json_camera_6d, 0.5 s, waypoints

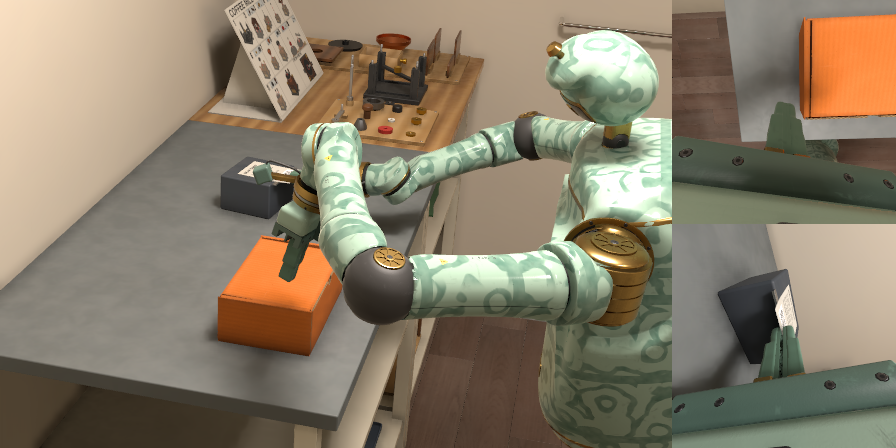R -76 -93 2181, -92 -5 39, -11 -92 -37, 1. L -70 70 1634, -31 83 46, 46 -29 84, 0. Base. Camera 1781, 5 -90 -42
{"right": {"position": [-0.076, -0.093, 2.181], "rotation": [-0.383, 0.378, -0.843, -0.106, -0.924, -0.366], "gripper": 0.001}, "left": {"position": [-0.070, 0.070, 1.634], "rotation": [-0.829, -0.475, 0.297, 0.464, -0.286, 0.838], "gripper": 0.000}, "base": [0.000, 0.000, 0.000]}

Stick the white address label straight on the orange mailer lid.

{"right": {"position": [-0.051, -0.114, 2.154], "rotation": [-0.382, 0.380, -0.842, -0.118, -0.924, -0.364], "gripper": 0.000}, "left": {"position": [-0.071, 0.071, 1.635], "rotation": [-0.828, -0.475, 0.297, 0.465, -0.286, 0.838], "gripper": 0.000}, "base": [0.000, 0.000, 0.000]}
